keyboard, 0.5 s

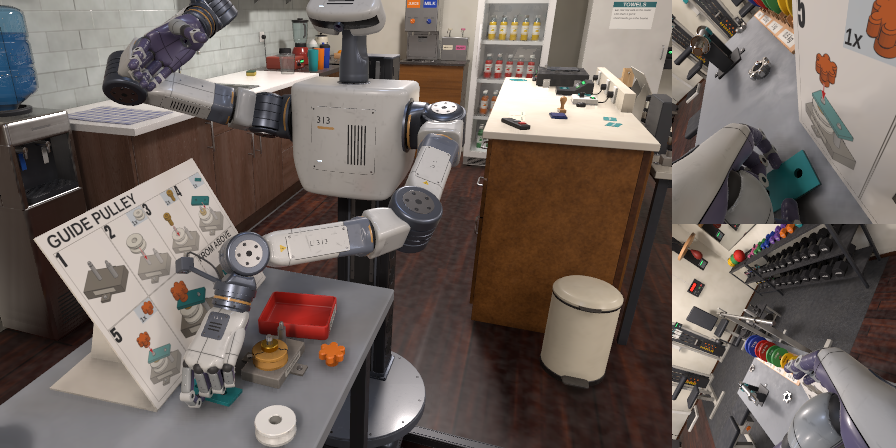R -271 68 876, 33 20 -92, -89 38 -23, 96, tips 15 -12 123, 21 106 124, 4 106 125, -13 107 122, -28 104 102. L -194 554 639, 0 100 0, 33 0 94, 21, tips 17 -22 107, 17 -70 108, 7 -45 63, -10 -43 56, -22 -42 51. Camera 553, 0 39 92, 100 0 0

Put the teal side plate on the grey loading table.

L> f1 s1 z8 thumb -3 20 6 index -3 -18 4
